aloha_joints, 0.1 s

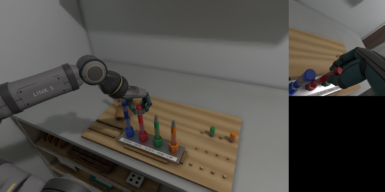R joints 75 -68 66 131 50 55 17, 400 37 968, 4 3 -100, 70 -71 1, 9, tips 12 27 104, 20 48 105, 6 50 105. Torso joints 492. Base. Camera 23 -215 1354, 69 42 -59, 46 -89 -9
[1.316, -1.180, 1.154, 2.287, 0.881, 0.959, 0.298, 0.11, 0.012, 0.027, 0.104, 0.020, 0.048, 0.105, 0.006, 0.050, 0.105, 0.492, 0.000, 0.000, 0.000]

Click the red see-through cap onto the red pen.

[1.320, -1.187, 1.161, 2.292, 0.895, 0.956, 0.295, 0.00, 0.015, 0.042, 0.099, 0.018, 0.040, 0.102, 0.005, 0.043, 0.102, 0.491, 0.000, 0.000, 0.000]
